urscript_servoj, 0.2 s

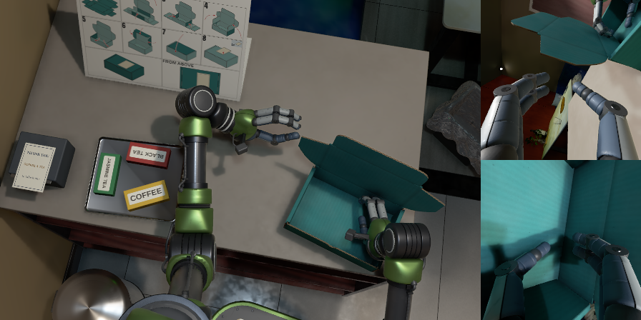R joints -16 -2 120 10 -114 2, 499 -62 34, 61 33 -72, 72 13 68, 34, tips 0 -25 145, 12 26 146, -12 26 146. L joints 19 22 82 58 -112 -70, 602 165 149, 23 -97 7, -23 -13 -96, 36, tips 0 27 146, 12 -26 147, -12 -26 147. Torso joints 570. Base. Camera 134 137 1365, 28 9 -96, 33 -94 0
servoj([-0.2734, -0.0339, 2.0890, 0.1768, -1.9960, 0.0269]) # right
rq_move(186) # right
set_thumb([0.000, -0.025, 0.145]) # right
set_index([0.012, 0.026, 0.146]) # right
set_middle([-0.012, 0.026, 0.146]) # right
servoj([0.3346, 0.3808, 1.4277, 1.0131, -1.9506, -1.2252]) # left
rq_move(182) # left
set_thumb([0.000, 0.027, 0.146]) # left
set_index([0.012, -0.026, 0.147]) # left
set_middle([-0.012, -0.026, 0.147]) # left
set_torso([0.570])
set_base([0.000, 0.000, 0.0000])

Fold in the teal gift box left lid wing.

servoj([-0.2717, -0.0364, 2.0601, 0.1812, -1.9805, 0.0269]) # right
rq_move(109) # right
set_thumb([0.000, -0.059, 0.146]) # right
set_middle([-0.012, 0.034, 0.148]) # right
servoj([0.2804, 0.3982, 1.3911, 1.0541, -1.9775, -1.1375]) # left
set_thumb([0.000, 0.028, 0.145]) # left
set_torso([0.569])
set_base([0.000, 0.000, -0.0001])
